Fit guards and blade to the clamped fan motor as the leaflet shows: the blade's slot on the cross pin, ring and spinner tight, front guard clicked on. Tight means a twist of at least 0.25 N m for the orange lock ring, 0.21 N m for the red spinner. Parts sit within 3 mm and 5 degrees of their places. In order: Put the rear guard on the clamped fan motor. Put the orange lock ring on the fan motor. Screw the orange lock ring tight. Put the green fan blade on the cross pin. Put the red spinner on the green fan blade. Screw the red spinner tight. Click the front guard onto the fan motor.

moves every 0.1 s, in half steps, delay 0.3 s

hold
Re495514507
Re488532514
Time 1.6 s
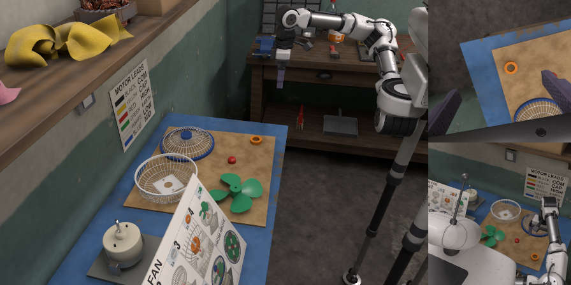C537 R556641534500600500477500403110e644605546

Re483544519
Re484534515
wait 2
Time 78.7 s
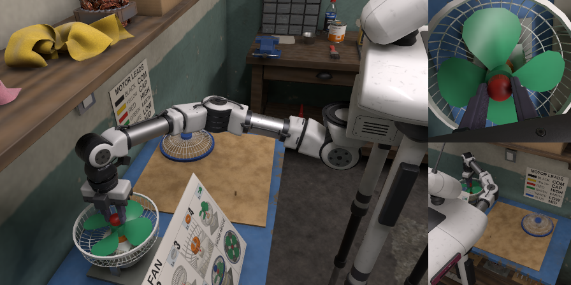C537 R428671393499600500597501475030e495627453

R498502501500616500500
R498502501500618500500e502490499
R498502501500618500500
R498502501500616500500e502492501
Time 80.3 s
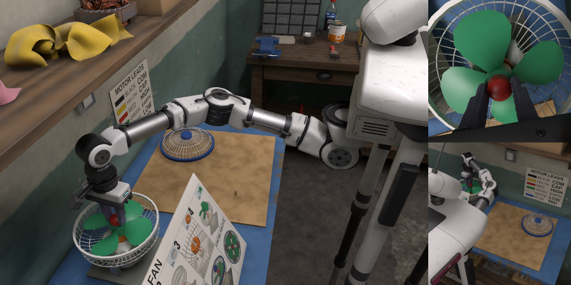C537 R428671393500600500410500544030e496620452

R500498500
R500500500500492500500
R500500500500454500500e500500500
R500500500500410500500
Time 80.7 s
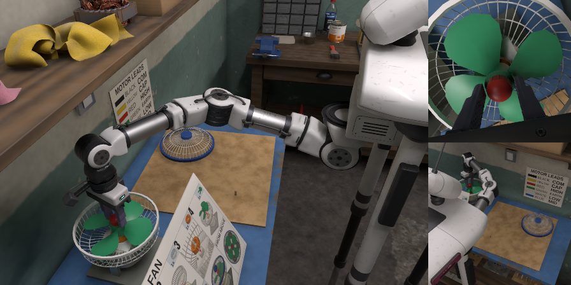C537 R427671393500600500416500554040e496621452

R500500500500388500500e500504500
R500500500500384500500
R500498500498384501500
R500500500498384501500e499508502
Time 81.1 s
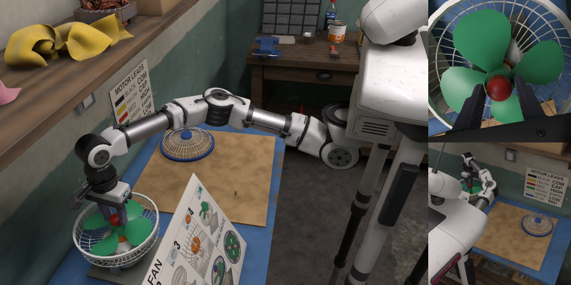C537 R428671393500600500403500525040e496621452

R499502502500384500500
R500500500500382500500
R500500500498382501500e499508502
R500500500498384501500
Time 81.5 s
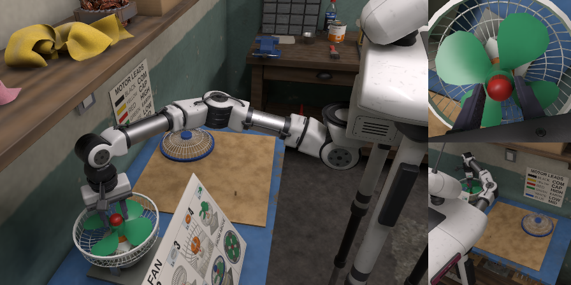C537 R428671393500600500416500446040e496623452

R500500500500384500500
R499500498500384500500e499506498
R500500500500384500500
R501500502500384500500e500502500
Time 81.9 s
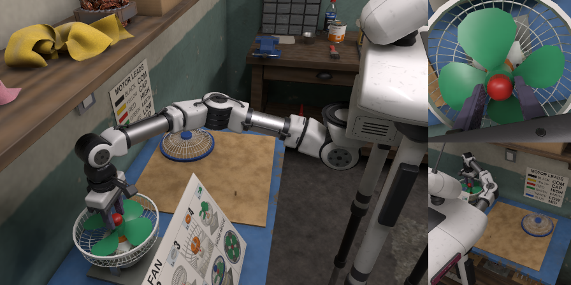C537 R427671393500600500485500401040e496625453

R500502500498382501500
R499500498498382501500e500504500
R500500500500384500500
R500500500501384502500e501504502
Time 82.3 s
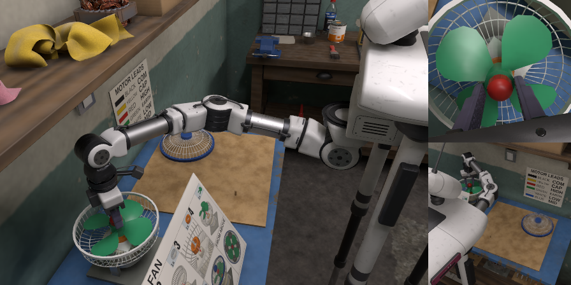C537 R428671393500600500563500422040e495626452

R500500500498384501500
R501500502498384501500e499504502
R500500500500384500500
R500498500501384502500e500500500
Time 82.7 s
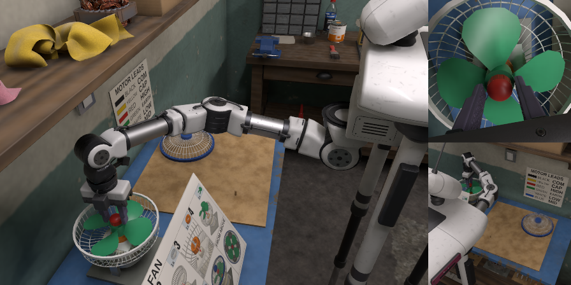C537 R428671393500600500600500495040e495627452

R499500498500382500500
R498500501498382501500e500500500
R500502500498384501500
R501500502500384500500
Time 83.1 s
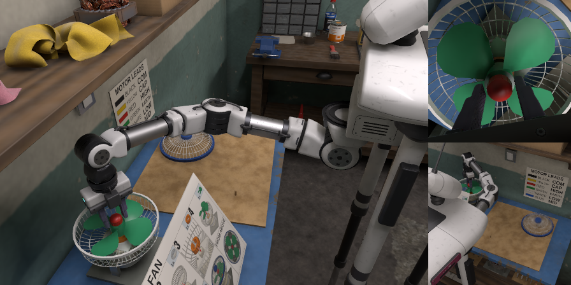C537 R428671393500600500571500571040e495628452

R500500500500384500500e499504498
R500500500498392501500
R500500500498430501500
R500500500500472500500
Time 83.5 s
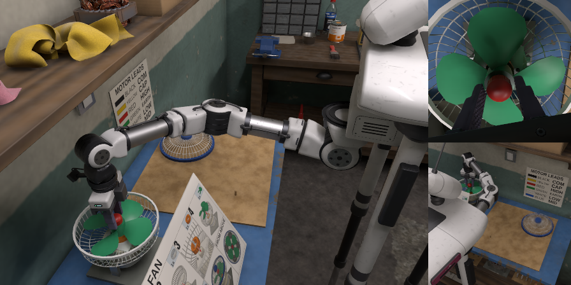C537 R428671393500600500494500600040e495629452

hold
R500500500500500500460
hold
hold
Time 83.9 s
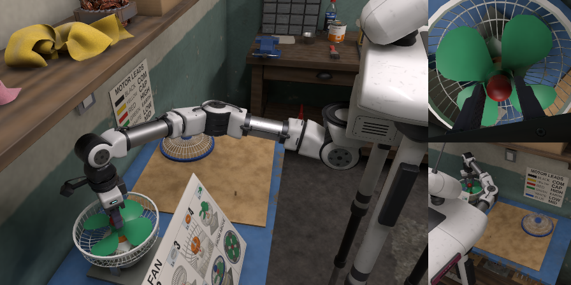C537 R428671393500600500445500584040e494630452

hold
hold
hold
hold
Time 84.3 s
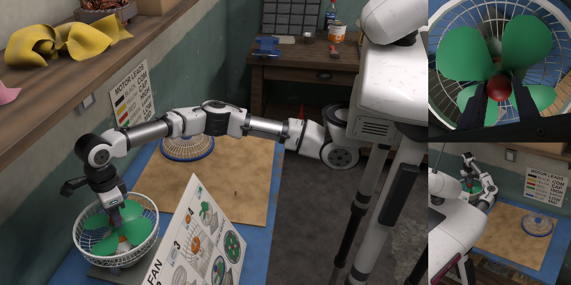C537 R428671393500600500445500584031e495630452

hold
R500500500500546500500e500492500
R500500500502594499500
R500500500502616499500
R500500500502616499500e502496501
R500500500502616499500
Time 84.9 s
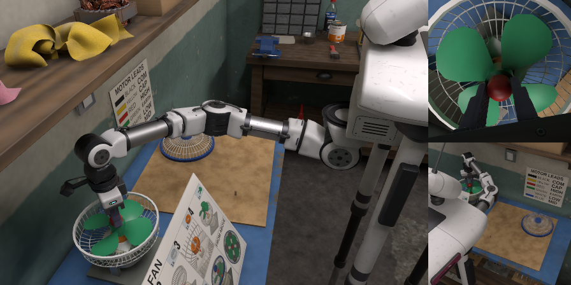C537 R428671393500600500455500589030e495630452

R500500500502616499500e502492499
R500500500502616499500
R500500500502618499500e499492496
R500500500501618498500
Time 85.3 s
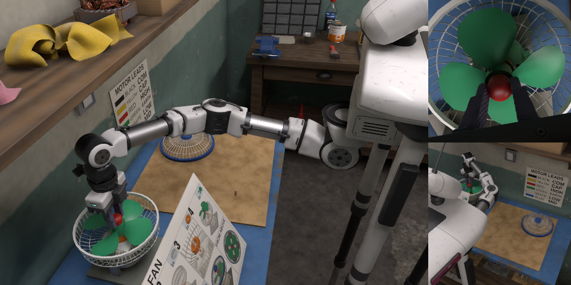C537 R428671393500600499536500593030e495629452

R500500500501616498500e501492498
R500500500501616498500
R500500500501616498500e501492496
R500500500501618498500
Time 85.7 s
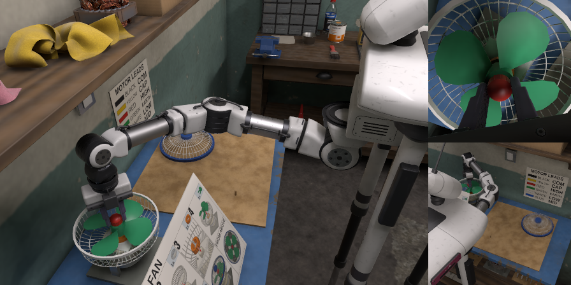C537 R428671393499600500593501536030e495628453

R500500500501618498500e501494496
R500500500499616498500
R500502500499616498500e502490499
R500502500499618498500
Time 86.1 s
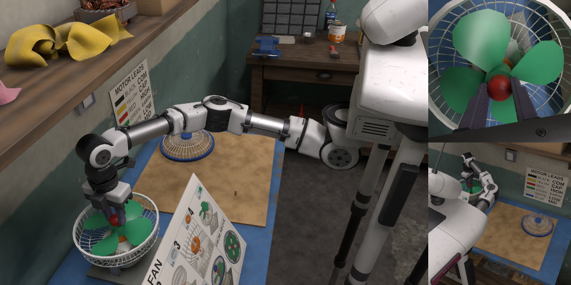C537 R428671393499600500589501455030e495627453

R498502501499618498500
R498502501499616498500e499496498
R498502501500616500500
R498502501500616500500e502490501
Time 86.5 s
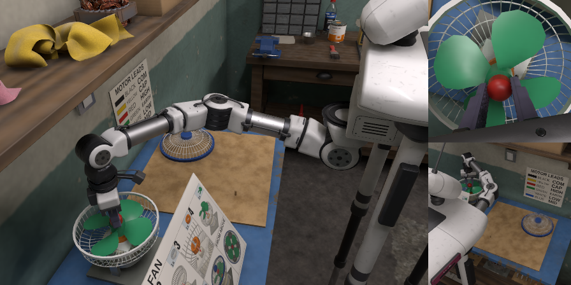C537 R428671393500600500526500403030e495625452

R498502501502616499500
R498502501502618499500
R498502501502618499500e504488499
R500502500502616499500
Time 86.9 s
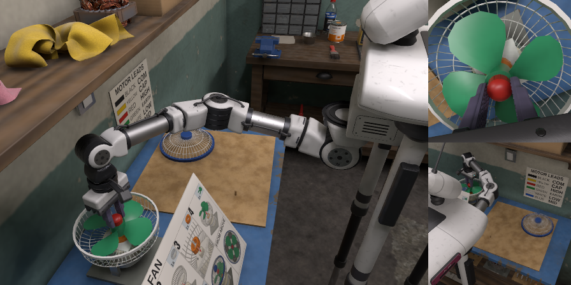C537 R428671393500600500446500416030e496624452

R500502500502616499500
R500502500502616499500e501490498
R500502500501610498510
R500502500501570498500
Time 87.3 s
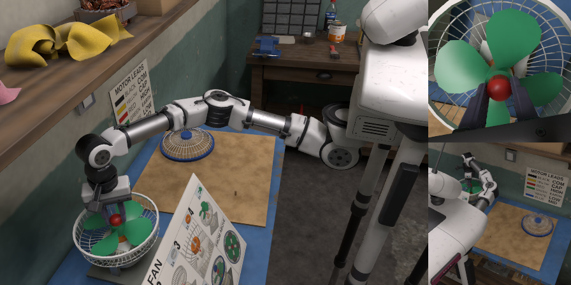C537 R428671393500600500401500484030e496622452

R500502500502528499500
hold
hold
hold
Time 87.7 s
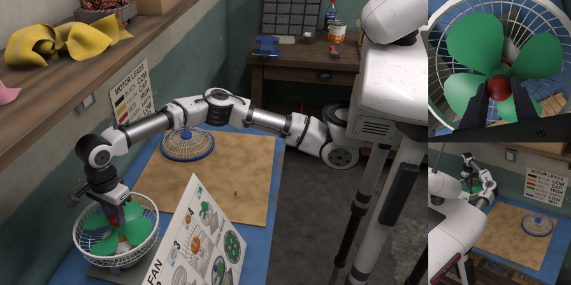C537 R428671393500600500415500553030e496621452

R500498500500492500500
R500498500498454501500e498500499
R500500500498410501500
R501500502500388500500e498508501
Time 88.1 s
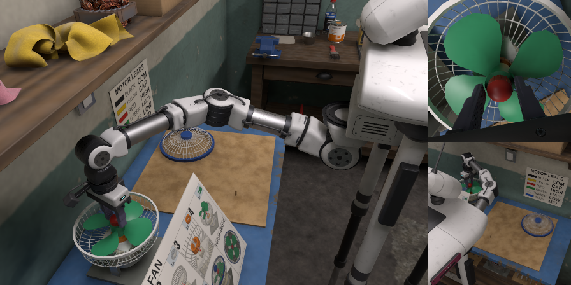C537 R428671393500600501416500554040e496621452

R501500502500384500500
R500500500500384500500e498506499
R500500500500384500500
R500500500500384500500e498506499
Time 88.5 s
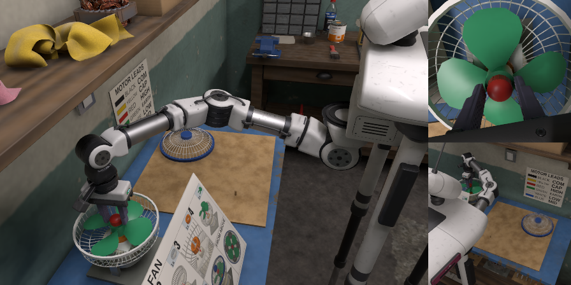C537 R428671393500600500400500505040e496622452

R500500500498382499500
R500500500498382501500e496508499
R500500500500384500500
R500500500500384500500e499504498
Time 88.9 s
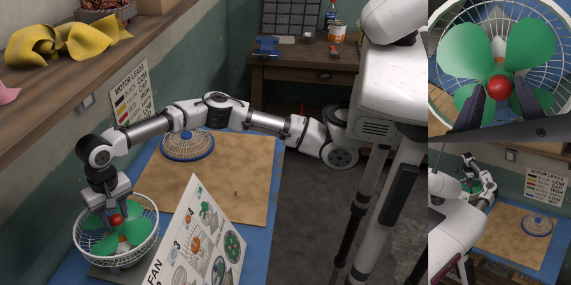C537 R428671393500600500429500429040e496624452

R500500500500384500500
R498500501498384501500e501504502
R500500500498384501500
R500500500500384500500
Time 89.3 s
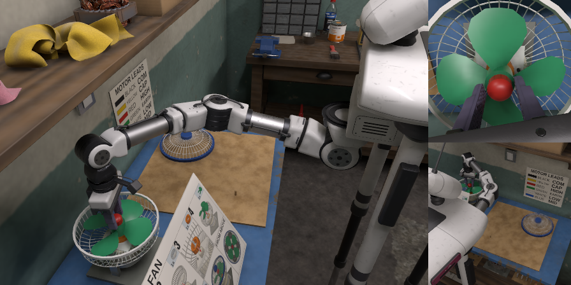C537 R428671393500600500506500400040e495626452

R500500500501382502500e498506499
R500502500500382500500
R500500500500384500500e502500501
R499500498500384500500
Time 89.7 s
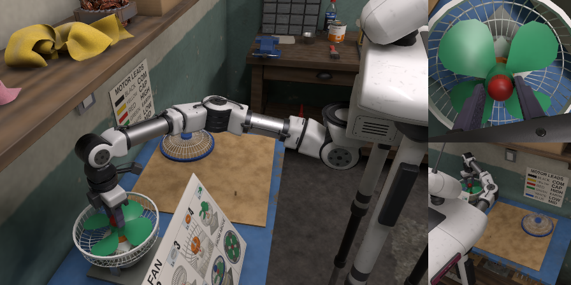C537 R428671393500600500578500437040e495627452

R500498500498384501500e501502502
R500502500498384501500
R500500500498384501500e501502502
R500500500500382500500
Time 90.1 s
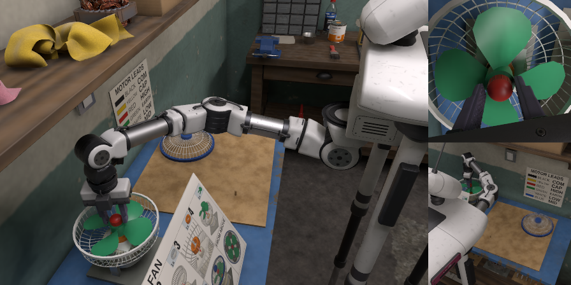C537 R427671393500600500599500516040e495628452

R500500500501382502500e500500500
R500500500498384501500
R500500500498384501500
R500500500500384500500e500504500
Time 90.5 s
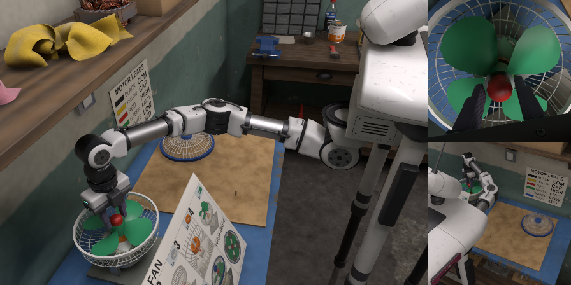C537 R428671393500600500554500584040e495629452

R500500500500392500500
R500500500500430500500
R500502500500472500500
hold
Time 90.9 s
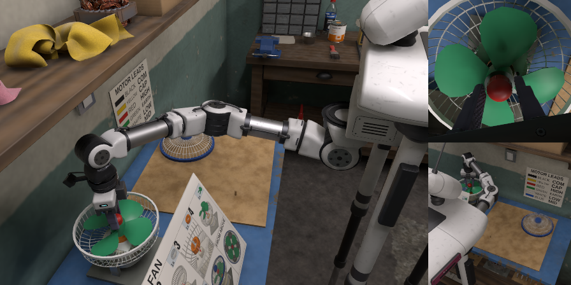C537 R428671393500600500474500597040e495630452

R500500500500500500460
hold
hold
hold
hold
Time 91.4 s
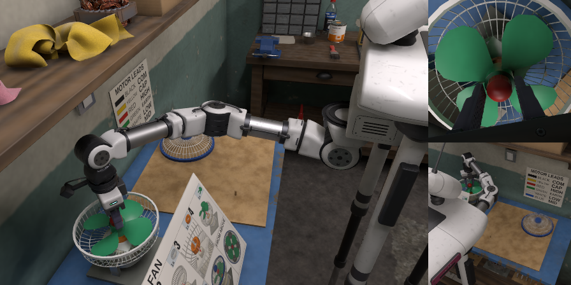C537 R428671393500600500445500584040e494630452

hold
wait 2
R500500500500548500500e503492503
R500500500500594500500
R500500500500614500500
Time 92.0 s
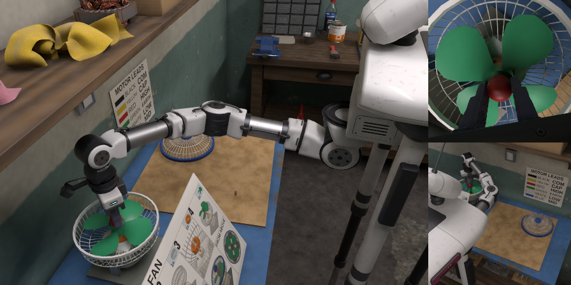C537 R428671393500600500445500584030e494630452

R500500500500616500500e501494502
R500500500502616499500
R500500500502616499500
R500500500502616499500e499492496
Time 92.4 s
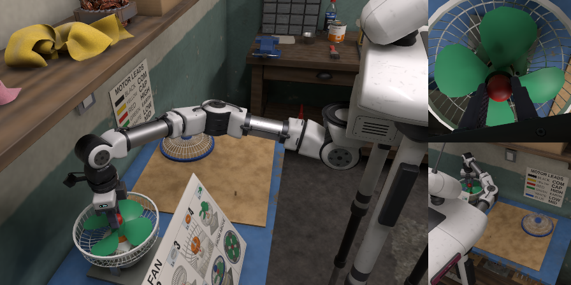C537 R428671393500600500495500600030e495630452

R500500500502618499500
R500500500502618499500
R500500500501616498500e501492498
R500500500501616498500
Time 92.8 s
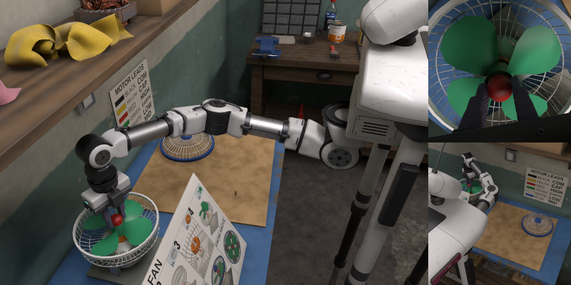C537 R428671393500600499570501571030e495629453

R500500500501618498500
R500500500501618498500e501496498
R500500500501616498500
R500500500499616498500e502490499
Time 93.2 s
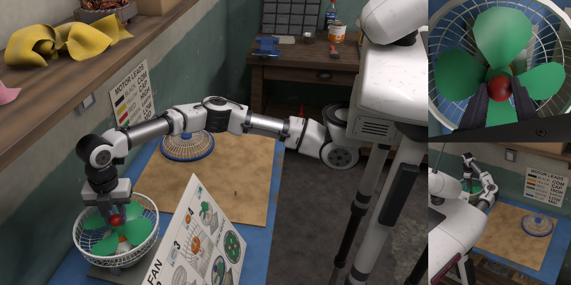C537 R428671393499600500600501495030e495627453

R500500500499616498500
R500500500499618498500
R498500501500618500500e499494498
R498500501500616500500
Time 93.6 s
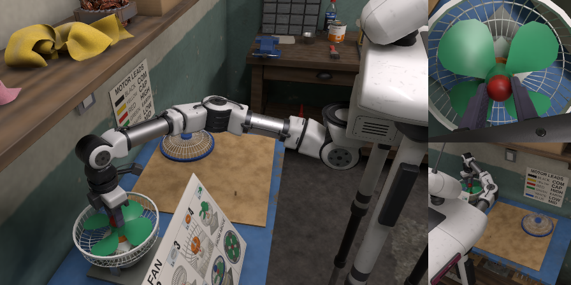C537 R428671393500600500563500423030e495626453

R498500501500616500500e502490499
R498500501500616500500
R498500501500618500500e502490499
R498500501502618499500
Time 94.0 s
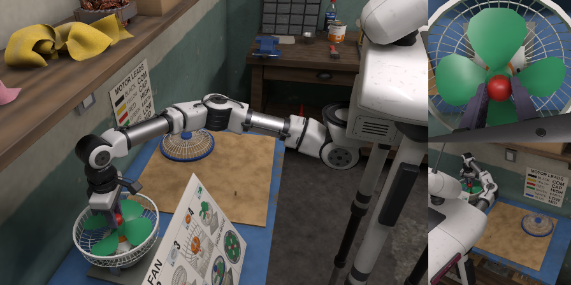C537 R428671393500600500485500401030e495625452

R500500500502616499500e501488498
R500500500502616499500
R500500500502616499500e501490496
R500500500501618498500
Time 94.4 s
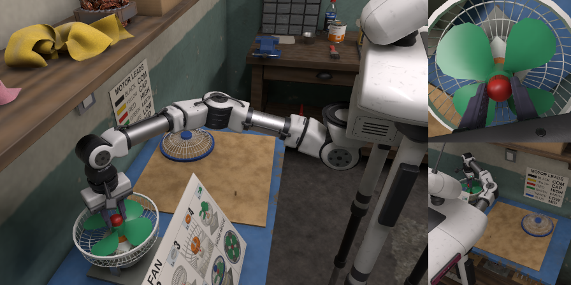C537 R428671393500600500416500446030e496624452

R500500500499610498510e501488496
R500500500500570500500
R500500500500528500500
hold
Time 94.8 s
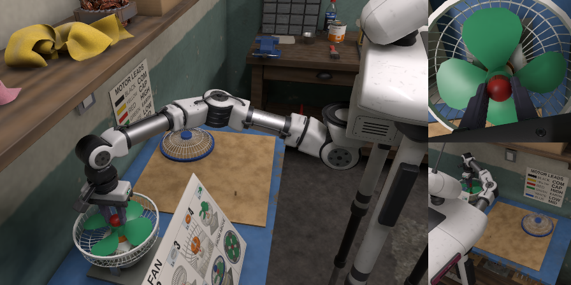C537 R428672393500600500403500526030e496622452

R500500500500492500500
R500500500500452500500
R500500500500410500500e498508499
R500500500500388500500
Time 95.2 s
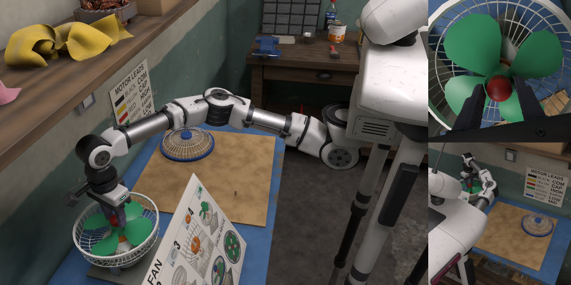C537 R427672393500600500416500555040e496621452

R500500500500384500500e498508499
R500500500500384500500
R500500500500384500500e501506502
R500500500498382501500
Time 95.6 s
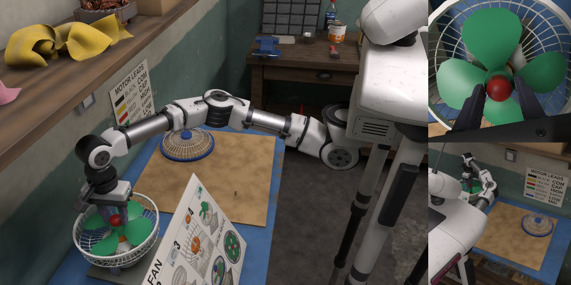C537 R427671393500600500400500505040e496622452

R500500500498382501500e498506501
R500500500500384500500
R500500500500384500500e500506500
R500500500500384500500
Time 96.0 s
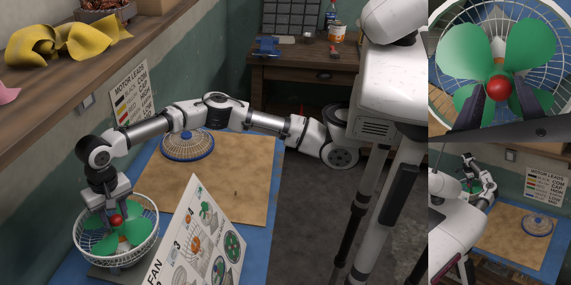C537 R428671393500600500430500429040e496624452

R500500500500384500500e500504500
R500500500500384500500
R500500500498384501500e498506501
R500500500498382501500
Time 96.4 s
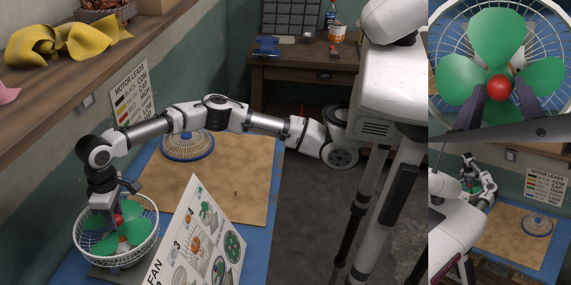C537 R428671393500600500506500400040e495626452

R500500500500390500500e499502498
R500502500500430500500
hold
R501500502500496500500
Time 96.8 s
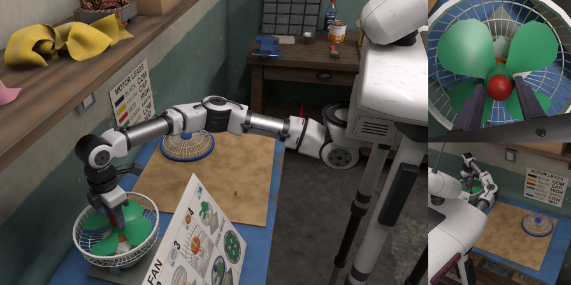C537 R428671393500600500578500437040e495627453

R500500500500500500460
hold
R500500500
hold
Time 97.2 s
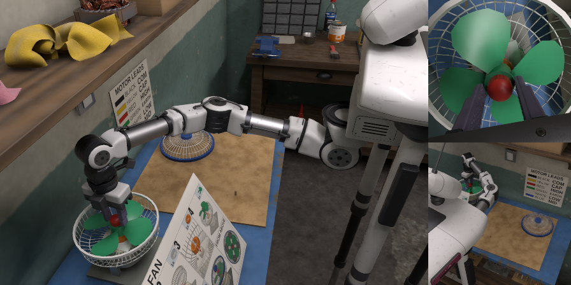C537 R428672393500600500593500464040e495627452

hold
hold
hold
hold
R500500500500542500500
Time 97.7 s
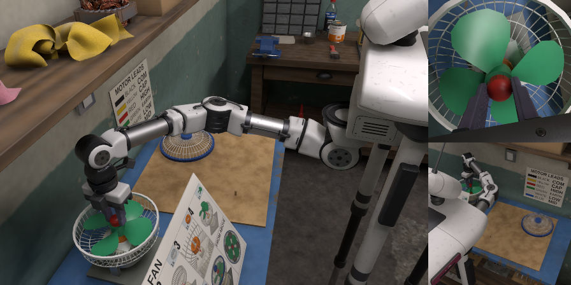C537 R428672393500600500593500464031e495627452

R500500500502584499500e502494499
R500500500502606499500
R498500501502606499500
R498500501502606499500e501490498
R498500501502606499500
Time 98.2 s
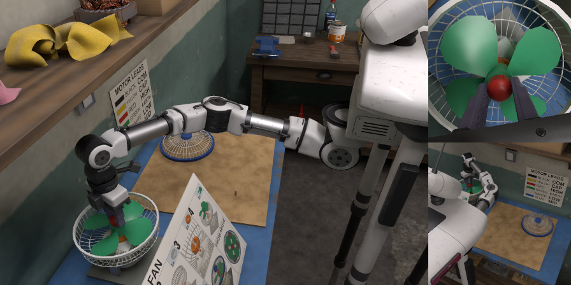C537 R428672393500600500573500432031e495627453

R498500501502608499500
R498500501502608499500e502492499
R498500501502606501500
R498500501502606501500
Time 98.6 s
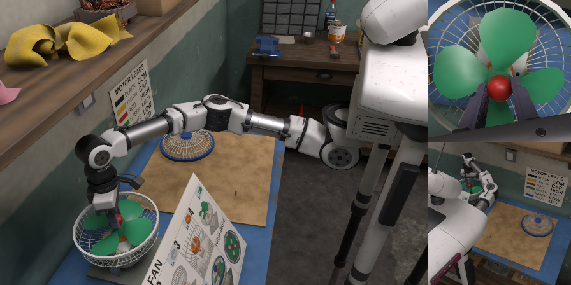C537 R428672393501600500506500400031e495626452

R498500501502606499500e501492498
R500500500502608499500
R500500500502608499500e501488496
R500500500502602499500
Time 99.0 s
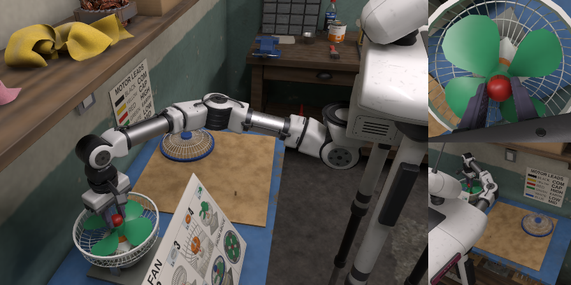C537 R428672393500600500435500424031e495625453

R500500500500566500500
hold
R498500501500508500500
hold
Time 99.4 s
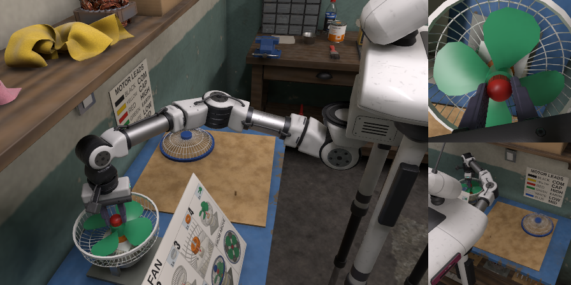C537 R428672393500600500401500484031e496623452

hold
R501500502500502500514
hold
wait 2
R500500500500502500500
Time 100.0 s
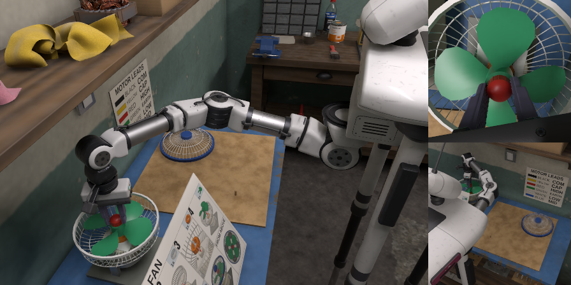C537 R428672393500600500401500489030e496623452

hold
hold
hold
R500478500
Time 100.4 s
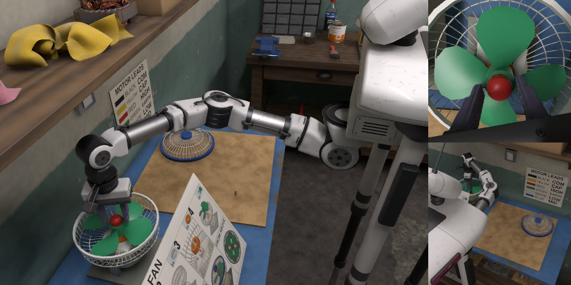C537 R428672394500600500400500490044e496623453

R500456506500500500526
R510450539e514470527
R519460576e528472565
R525478603e535482588
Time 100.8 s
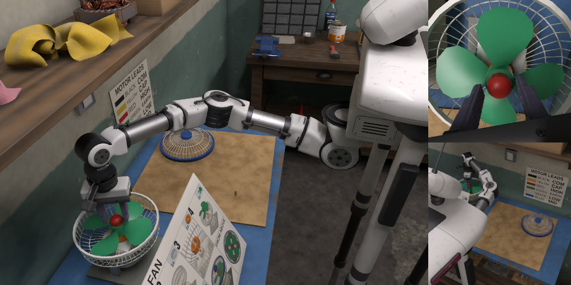C537 R428669394500600500400500490044e496623452

R527494611e541494594
R529506610e544500591
R529510610e547504586
R527512611e549506579
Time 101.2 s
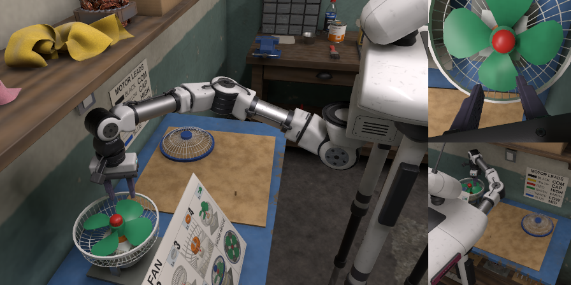C537 R431662410500600500400500490044e501617463

R527514611e552506574
R529516610e552510570
R529518610500498500500e556512567
R526520609e556514561
